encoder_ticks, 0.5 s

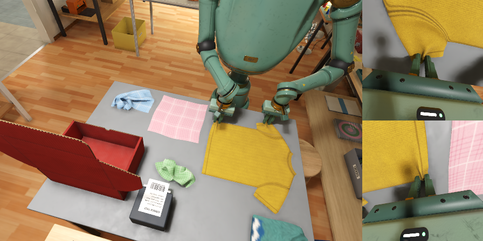R joints 1 -3 -28 92 139 112 172, 309 -73 15, 1 -1 -100, -1 -100 1, 12. L joints 6 34 -53 110 53 -101 85, 247 173 18, 1 0 -100, -1 -100 0, 13. Torso joints 448. Base. Camera 959 -156 784, -61 -9 -79, -23 97 6
2057,2010,1728,3098,3630,3322,4003,12,2118,2433,1448,3295,2653,903,3019,13,448,0,0,2048

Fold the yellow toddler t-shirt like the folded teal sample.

2056,2010,1729,3096,3631,3319,4004,15,2118,2434,1449,3293,2655,907,3016,13,448,0,0,2048
